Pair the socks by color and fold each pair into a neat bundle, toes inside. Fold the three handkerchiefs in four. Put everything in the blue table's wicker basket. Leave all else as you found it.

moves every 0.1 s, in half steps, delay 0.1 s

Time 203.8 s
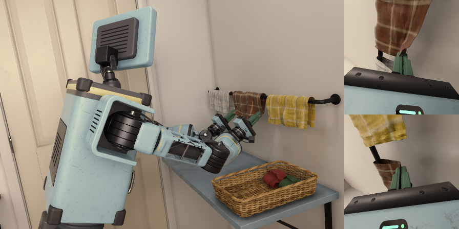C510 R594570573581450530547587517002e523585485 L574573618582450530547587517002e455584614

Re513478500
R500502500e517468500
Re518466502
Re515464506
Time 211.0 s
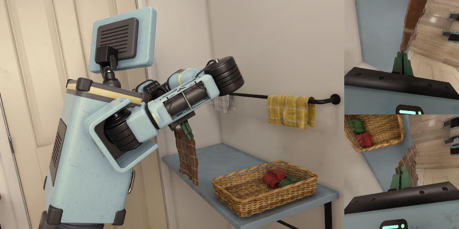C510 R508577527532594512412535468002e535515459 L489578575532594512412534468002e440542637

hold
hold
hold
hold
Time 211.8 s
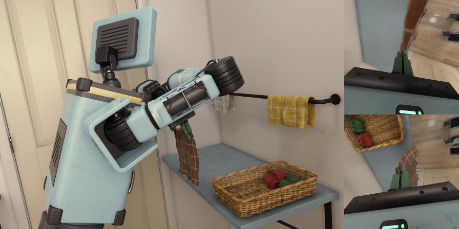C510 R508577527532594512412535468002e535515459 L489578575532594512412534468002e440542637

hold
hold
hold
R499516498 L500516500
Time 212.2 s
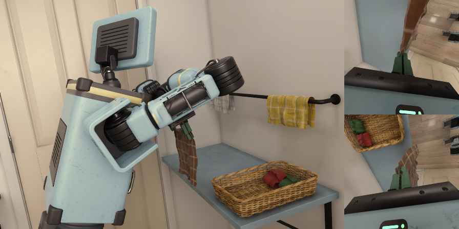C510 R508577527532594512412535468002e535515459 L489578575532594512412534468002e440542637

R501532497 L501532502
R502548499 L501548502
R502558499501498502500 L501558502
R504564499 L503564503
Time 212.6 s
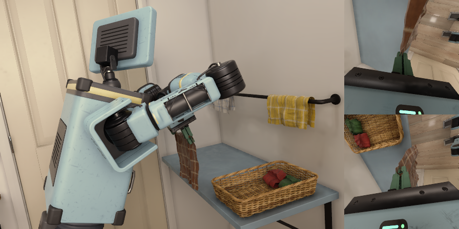C510 R508585527532594512412534468002e537521460 L489586576532594512412534468002e439548638

R507564502500500500500 L506564504501500497500
R514562504501500497500e505532513 L513562506
R522558507 L523558511501500497500
R534546512502500495500 L534546513502500495500
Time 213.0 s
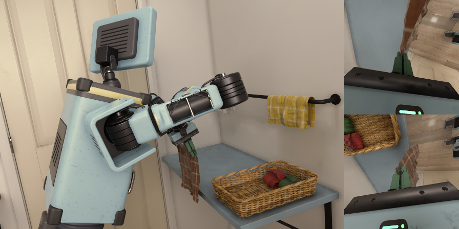C510 R511599527533594512412535468002e539529462 L491600576533593512412536468002e438556638

R546536516503500490500 L545536518504500492500
R557526518503500490500 L554528521505500490500
R563522523503500490500 L562522525504500488500
R565520524504502488500e501510497 L564520525504500488500e511504494
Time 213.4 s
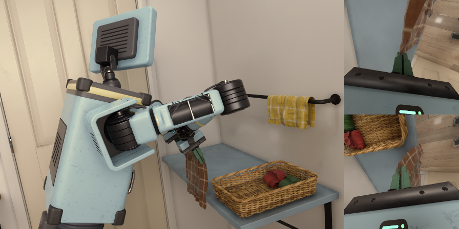C510 R521607531538591514414540468002e540533461 L502608580539591514414541469002e438560637

R563520523506502487500e502508499 L564520525505500490500
R562518521506500487500 L561518523504500488500
R562518521504500488500 L561516523504500488500
R563518523504500488500 L561516523506500487500
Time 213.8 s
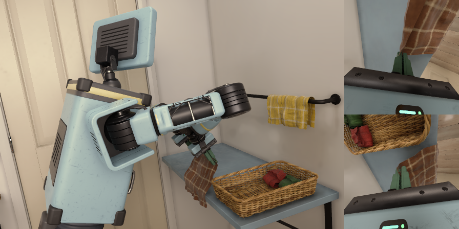C510 R534611536546587517418549470002e540536462 L515612585546587516418549470002e441562635

R563516523506500487500 L562516525506498485500
R563514523506500487500e500510506 L562514525506498485500
R563512523504500486500e500508506 L561512523504500488500
R560510519504500488500e499510509 L558510522504500488500
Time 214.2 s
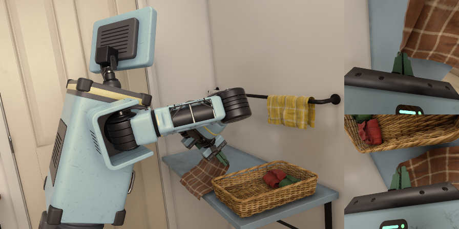C510 R547615541554582520423557472002e540539463 L528616590554581520423558472002e444565632

R553510518505500490500 L551508520505500490500
R541508513503500490500 L539506516504500492500
R531502510502500493500 L529502511502500493500
L517500507
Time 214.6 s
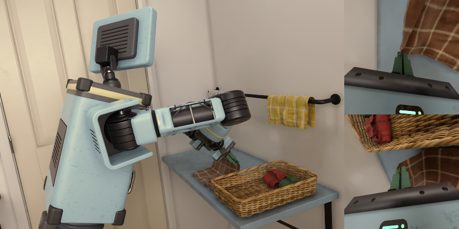C510 R557617544559577522427563473002e540541465 L538618594560577522427564474002e447567630

R507500502
R502500499
hold
hold
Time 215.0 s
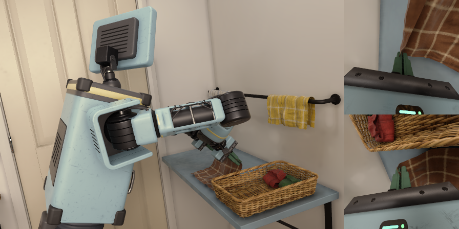C510 R559617545560577522428564473002e540541465 L540618594561577522428564474002e447567630

Le507476502
Le512456504
Le513450502
L500500500e515452499
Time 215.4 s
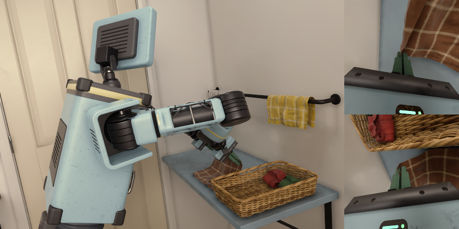C510 R559617545560577522428564473002e540541465 L540618594561576522428564474002e449559630

Le516450497
L500502500500500500500e515452495
R500498500 L500498500e513458494
Le507478495
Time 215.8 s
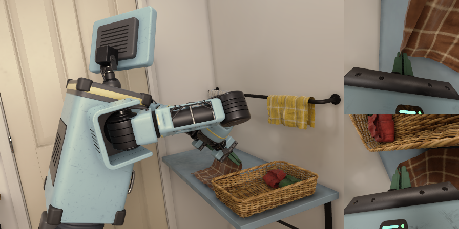C510 R559617545560577522428564473002e540541465 L540618594561576522428565474002e452549630

hold
hold
R490498495 L490498495
R479498488 L479496488501500502500
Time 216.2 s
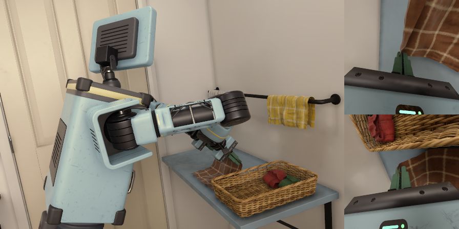C510 R558617545560577522428564473002e540541465 L539618594561576522428564474002e452549630

R469496483502502499500 L469496483499500504500
R463498479 L462498482499500504500
R461502478499500498500 L459502480499500504500
R461506480e500498500 L462506482499500504500
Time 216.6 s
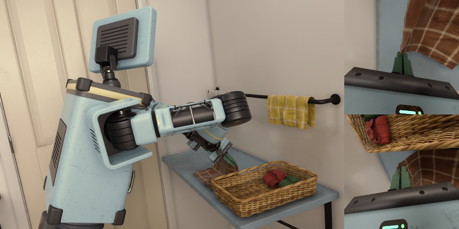C510 R550617540561576522428565474002e540542463 L531617590558578521426562474002e450548631

R462514482 L464514483499500503500
R464520483 L462522483499500503500e495508504
R464528483501500497500 L465530485e498512501
R467532484 L468530486499498503500
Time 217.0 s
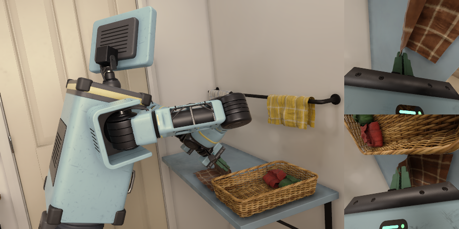C510 R542621537561576523429565474002e540544463 L523621586557579521425561473002e449550632

R468532488 L468532486
R470532487 L470534487499500503500
R473532488499500498500 L473534488
R473534490 L473536490499500504500
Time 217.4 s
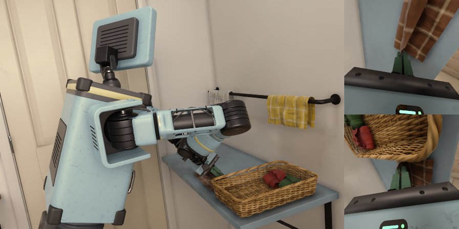C510 R536628534562575523430566475002e540550465 L516629583556581520424559472002e448555632

R475534490e496524514 L476534491
R480532492502500499500e496522512 L480532492
R485526494 L485526494
R490518495 L490518495
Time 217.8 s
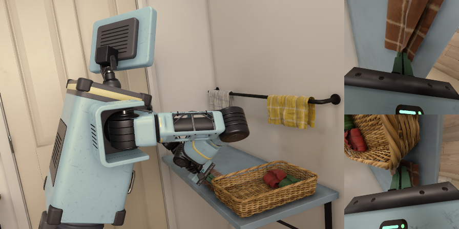C510 R531635532563574523430567475002e539556468 L512635581554582520423558472002e447560632

L493510498
hold
R500500500499500498500
R500500500
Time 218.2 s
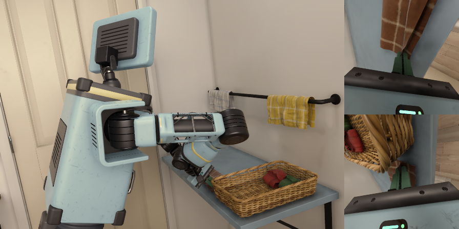C510 R530636532563574523430567475002e539557468 L511637581554582520423558472002e447561632

L501500502501500502500
hold
hold
R497496499500500500506 L497498499500500500507
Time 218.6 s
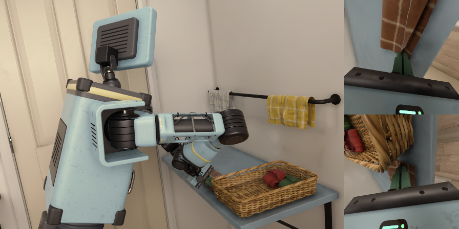C510 R530636532563574523431567475002e539557468 L511637581554582520423557472002e447560631

R495492498500500500519 L492494496500500500519
R490490497 L490490495
R488490496500500500510 L488490496500500500510e499490503
R485490494 L485492494e499492503
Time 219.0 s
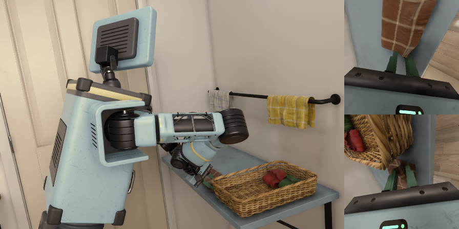C510 R529634531563574523431567475030e539556468 L509635580554582520423557472031e447559632

R485492494 L483494493e497496503
R483496493 L481496494
R480498492 L481496494
R480500492 L483498493
